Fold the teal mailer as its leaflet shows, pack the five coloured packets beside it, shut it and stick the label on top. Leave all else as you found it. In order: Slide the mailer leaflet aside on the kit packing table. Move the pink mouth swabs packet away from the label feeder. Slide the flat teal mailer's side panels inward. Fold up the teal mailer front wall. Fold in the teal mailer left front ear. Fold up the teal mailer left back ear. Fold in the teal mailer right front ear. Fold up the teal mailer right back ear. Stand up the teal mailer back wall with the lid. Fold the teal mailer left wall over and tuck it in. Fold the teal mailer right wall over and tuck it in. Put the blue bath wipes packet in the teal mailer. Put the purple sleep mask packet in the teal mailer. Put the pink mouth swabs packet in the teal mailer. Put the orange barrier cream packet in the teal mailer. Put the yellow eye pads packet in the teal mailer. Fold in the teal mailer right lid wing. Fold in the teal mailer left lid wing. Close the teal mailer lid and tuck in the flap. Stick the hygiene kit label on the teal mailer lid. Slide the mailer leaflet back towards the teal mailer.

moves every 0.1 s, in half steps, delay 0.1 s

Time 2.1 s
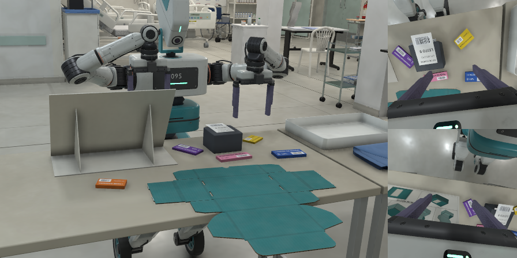C518 R460614682500600500593500538128e394581669 L559621680500600500593500537128e591583741

hold
R500496500 L500496500
R500488500e500488500 L500488500e500488500
R500478500e500476500 L500478500e500476500
R500468500e498466499 L500468500e500466500
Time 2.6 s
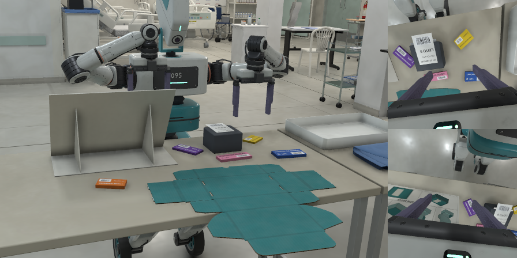C518 R460611682500600500593500538128e394578669 L559618680500600500593500537128e591580741

R500460500e500460500 L500458500e500460500
R500450500e502454501 L500448500e498454499
R500450500e502454501 L500450500e498454499
R500452500e502456501 L500454500e498456499
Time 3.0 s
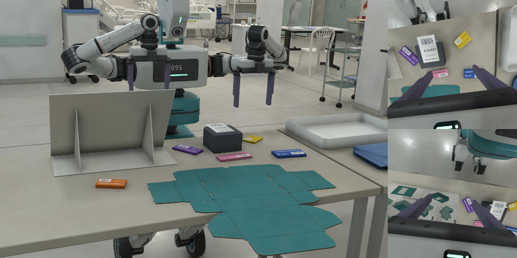C518 R460601682500600500593500538128e395568669 L559608680500600500593500537128e591571741

R500460500e500462500 L500462500e500462500
R500462500e500462500 L500462500e500462500
R500464500e500462500 L500462500e500462500
R500464500e500462500 L500464500e500462500
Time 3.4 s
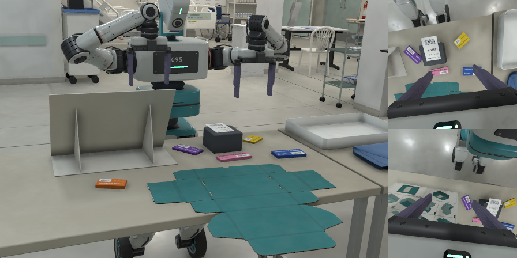C518 R460592682500600500593500538128e395560669 L559599679500600500593500537128e590562741

R500462500e500462500 L500462500e500462500
R500462500e500462500 L500462500e500462500
R500464500e500462500 L500464500e500464500
R500462500e500462500 L500464500e500462500
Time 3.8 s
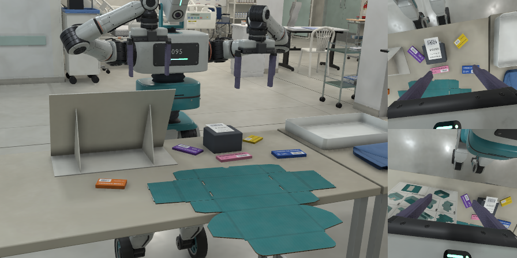C518 R460584682500600500593500538128e395551669 L559591680500600500593500537128e590554740

R500464500e500464500 L500464500e502462501
R500460500e501462498 L500460500e500460500
R500458500e500458500 L500458500e500460500
R500460500e500458500 L500460500e500460500
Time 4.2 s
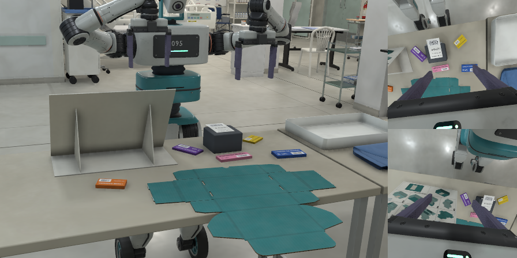C518 R460575682500600500593500538128e395543669 L559582679500600500593500537128e590545741

R500460500e500460500 L500462500e500460500
R500462500e500460500 L500462500e500460500
R500466500e498462499 L500466500e502462501
R500476500e496470498 L500476500e504470502
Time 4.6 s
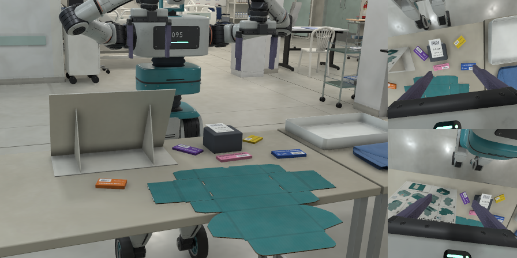C518 R460567682500600500593500538128e395534669 L559574680500600500593500537128e591537741

R500488500e498486499 L500488500
Re497496501
hold
hold
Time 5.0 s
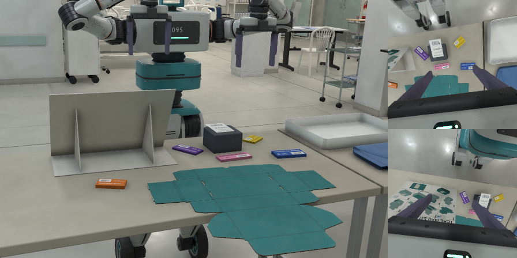C518 R460565682500600500593500538128e394532669 L559573680500600500593500537128e591535741

hold
hold
B505500500
B518500500
B534500501
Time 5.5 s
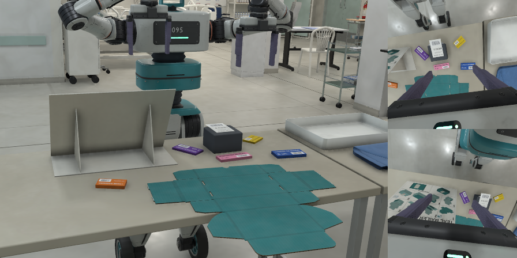C518 R460565681500600500593500538128e395532666 L559572679500600500593500537128e592535738

B546500501
B550500501
B545500501
B533500501
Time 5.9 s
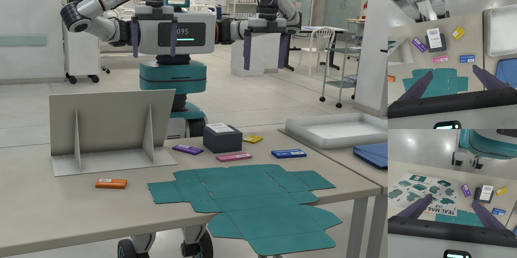C518 R468565662500600500593500538128e403532647 L567573660500600500593500538128e600535720

B517500500
hold
hold
hold
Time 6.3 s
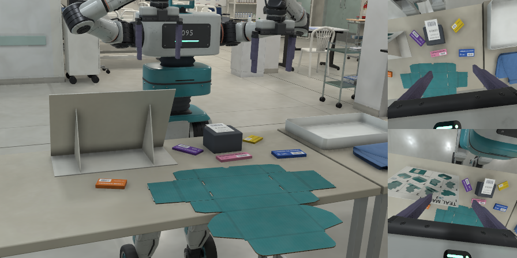C518 R471565656500600500593500538128e405532643 L569573654500600500593500538128e601535715

hold
hold
hold
hold
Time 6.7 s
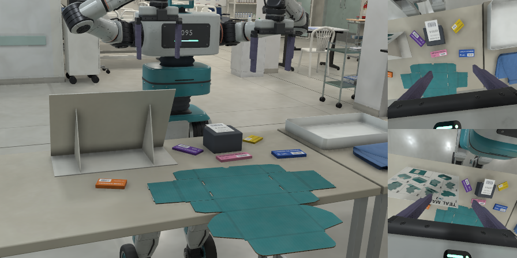C518 R471565656500600500593500538128e405532643 L569573654500600500593500538128e601535716

R505510482511530501460e484482510 L479548498500466500460e503494508
R508518463523562503460e471466521 L458596499500432500460e504496509
R509520455528574503460e475462523 L451614499500420500460e503516499
R509518455527574505460e486478513 L454610499499420502500e499532488
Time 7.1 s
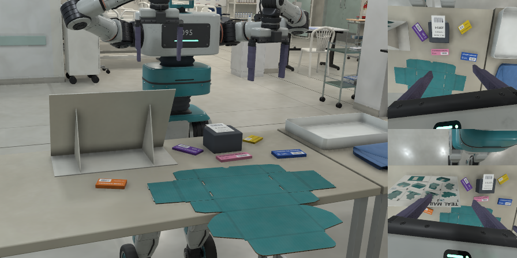C518 R472568651500599511600499509114e401526647 L563586654501600500576499565123e602535716

R509518455525574508460e500498500 L455606500499424502461
R511520456526572511460e511510492 L455600500499428502500
R513522457528572515460e517512489 L455596500499430502500e490546477
R514524460529572517460 L460592500500432500500e489552478
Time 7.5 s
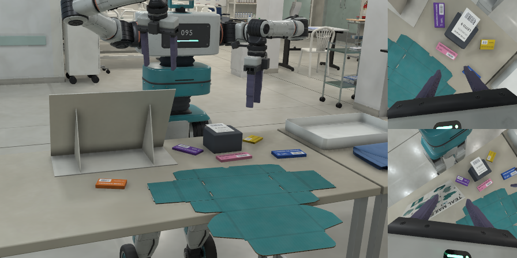C518 R474572642505595531589510456088e403527645 L554609654500600500529500596073e600544712

R516528470529570522500 L461588498500436500500e486544479
R517532480530566524474 L462586499499436502500
R521536490529562526500 L462584499499438502500
R521540498527558525500 L466578501500442500500
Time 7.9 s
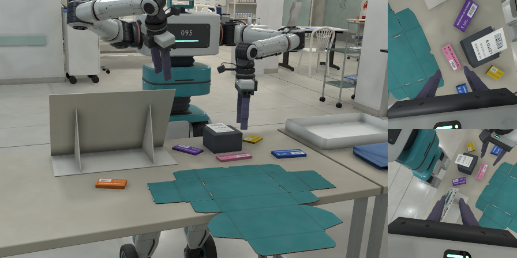C518 R477578636509587549552538423044e409531642 L545628654500600501480499598073e596554707

R514526498517536515500 L478548500498464499500
L492516498497488501500
R501500503500502500500 L500500500
hold
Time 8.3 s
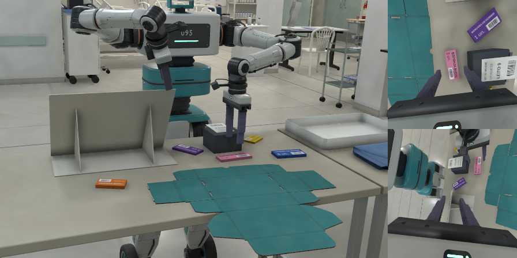C518 R480583636513582556530550419044e410533641 L541637653500600500459500591073e595557705

hold
R503522513500498500488 L503530499
R506542528500498500480 L504560500
R508550533500500500500 L504572502
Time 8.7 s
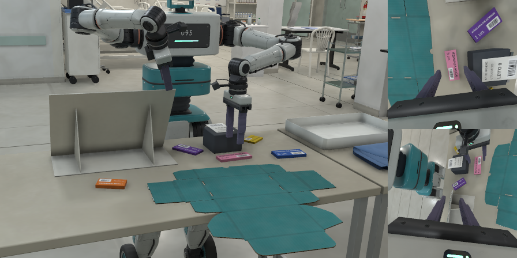C518 R480586638512582556530550419044e409535641 L542641654500600500459500591073e594561705

R507546530500500500474e485506503 L502566501
R504534522e490506502 L500550500
R503520515e493506501 L500536500
R503510508 L500518500
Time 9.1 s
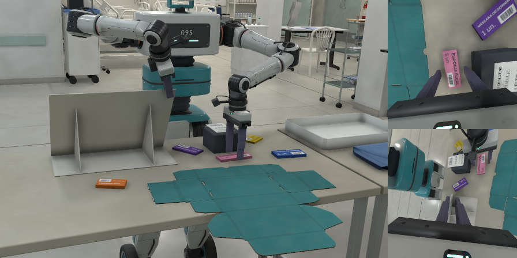C518 R482595644512582556530550419018e407537641 L542654654500600500459500591073e593566705

R501504503
hold
R500500500500500500482 L502504501500500500465
hold
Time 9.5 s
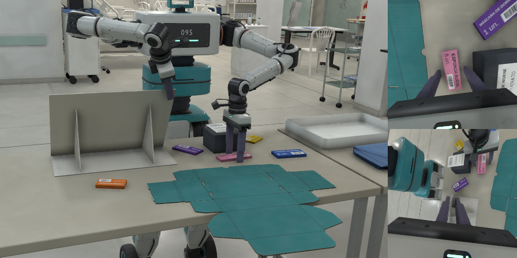C518 R482596644512582556530550419018e407537641 L542655654500600500459500591073e593566705

hold
hold
hold
hold
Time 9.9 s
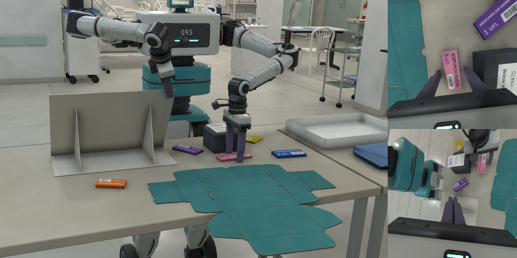C518 R482596645512582555530550419003e407537642 L542655654500600500459500591073e593566705

hold
R501500498500500500500
hold
hold
hold
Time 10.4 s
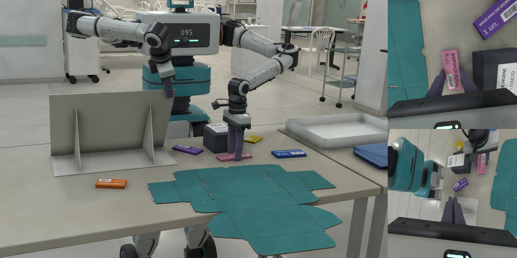C518 R482596644512582555530550419003e407537642 L542655654500600500459500591043e593566705

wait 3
L501498498
R496500498 L501472498
R495500497 L501440498
R493500496 L500422500
R495500497 L499422502
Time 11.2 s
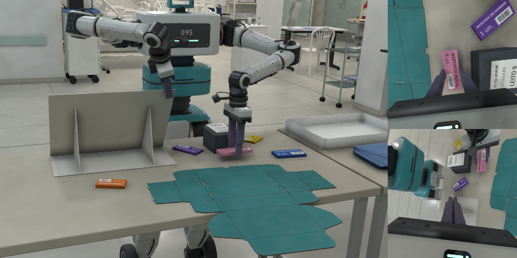C518 R481596644512582555530550419003e406537642 L542645654500600499459500591043e594561706

R496500498 L500424500
L500430500
L499456502
hold
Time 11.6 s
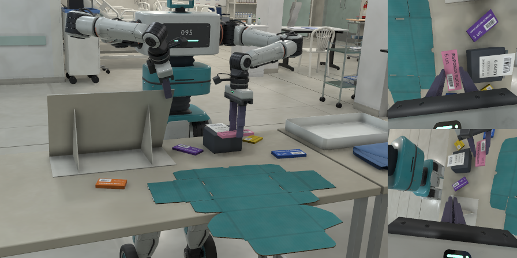C518 R481596644512582555530550419003e406537642 L542631654500600500459500591043e596555706

hold
L499500497
R498500499 L504500505500506500500
R492500498 L537500533500532500500
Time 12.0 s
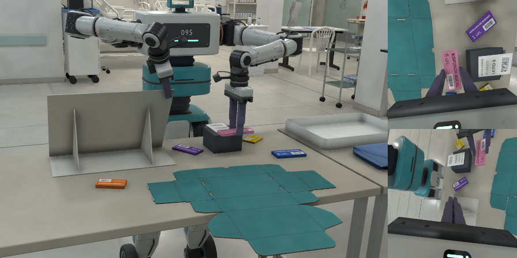C518 R480596644512582555530550419003e406537642 L542631654500600500461500592043e596554706

R487500495 L573500564500558500500
R475500492 L589500581500570500500
R464500486 L589500584503572499500
R451500482 L589500581503572499500
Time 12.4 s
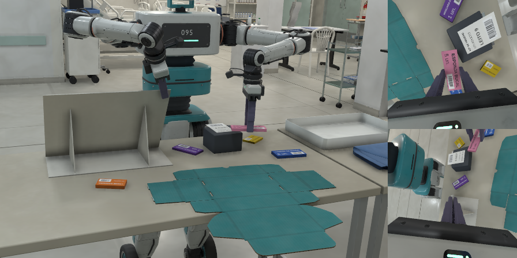C518 R475596642512582555530550419003e402538643 L560631670500600499508501600043e610554726

R442500477 L589502581503572499500e543488610
R435500473 L590502582503572499500
R430500471 L589500581501572498500
R426500469 L587500581501572498500
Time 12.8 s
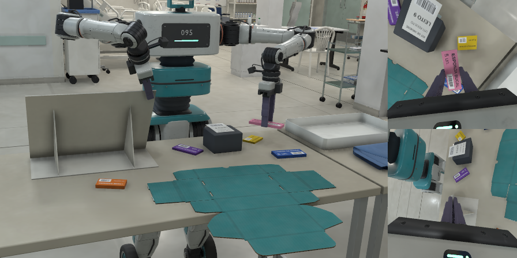C518 R461596636512582555530550419003e395539646 L579631688500600499559501581043e617552752

R423500470e466502518 L584502577503570499500
R423500470e468500519 L572514566503560499500
R423500470e474500516 L557530552501546498500
R423500470 L536552534501530498500
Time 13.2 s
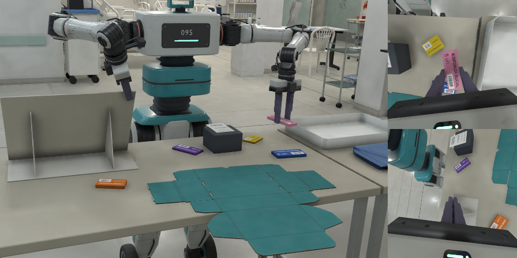C518 R445596629512582555530550419003e388540649 L595634702500600500588501548043e617553773

R428500470 L520568517501516498500
R435502473 L510580507501508498500
R440502476 L504580502
R449500481 L500562500
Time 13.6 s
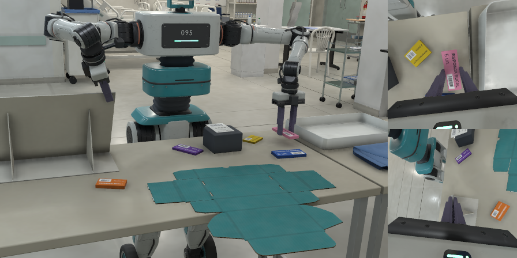C518 R430596623512582555530550419003e385541651 L598650705500600501592500540043e617556772

R459500483 L498538499497500501524
R471500487 L500518500
R481500493500500500523e498494504
R493500496e501488503
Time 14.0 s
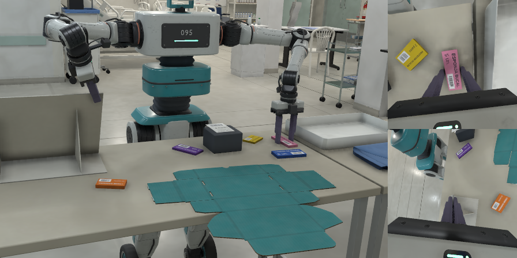C518 R423596621512582555530550419003e384541652 L597655705500600500592500540067e617557770

Re499498502
L500504500500500500500
hold
hold
